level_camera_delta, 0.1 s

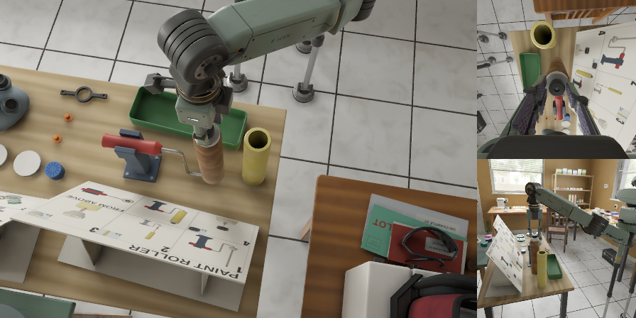R -53 724 320, 0 100 0, -23 0 -97, 36. Base. Camera 1790, 1 94 34, 100 -1 0

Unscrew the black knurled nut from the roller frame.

R500500500500552500500 B500500500
